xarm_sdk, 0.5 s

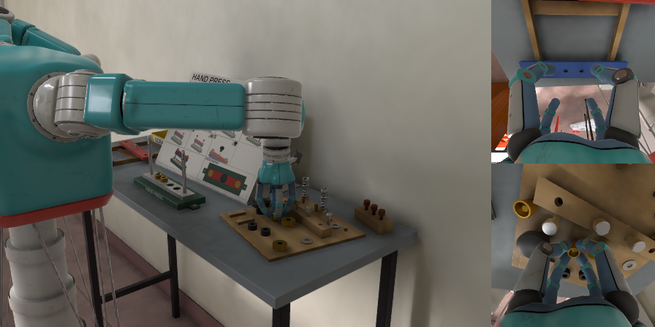R 446 -315 31, 0 0 -100, -52 -86 0, 15, tips 0 -13 124, 14 0 125, 0 15 124, -14 0 124. L 312 389 87, 0 0 -100, 66 -75 0, 70, tips 0 42 123, 42 0 123, 0 -42 123, -41 0 123. Base. Camera -266 -1102 506, 59 74 -32, 78 -62 -1
right.set_servo_cartesian([446.0, -314.8, 30.9, -179.7, 0.0, -31.1])
right.set_gripper_position(103)
right.move_thumb(0.0, -13.2, 123.9)
right.move_index(14.4, 0.0, 124.6)
right.move_middle(0.0, 15.5, 124.0)
right.move_ring(-14.1, 0.0, 124.4)
left.set_servo_cartesian([311.9, 388.8, 86.5, -179.9, 0.2, 41.5])
left.set_gripper_position(472)
left.move_thumb(0.0, 41.9, 123.1)
left.move_index(41.6, 0.0, 122.9)
left.move_middle(0.0, -41.6, 122.8)
left.move_ring(-41.5, 0.0, 123.2)
base.move(0.0, 0.0, 0.0)

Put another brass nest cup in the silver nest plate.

right.set_servo_cartesian([446.1, -314.1, 38.1, -179.7, 0.0, -31.1])
right.set_gripper_position(2)
right.move_thumb(0.0, -2.2, 117.9)
right.move_index(-1.8, 0.0, 115.5)
right.move_middle(0.0, 1.5, 116.0)
right.move_ring(1.9, 0.0, 115.4)
left.set_servo_cartesian([311.9, 388.9, 86.5, -179.9, 0.2, 41.5])
left.set_gripper_position(477)
left.move_thumb(0.0, 42.5, 123.1)
left.move_middle(0.0, -41.0, 122.7)
left.move_ring(-41.8, 0.0, 123.2)
base.move(0.1, 0.0, 0.0)
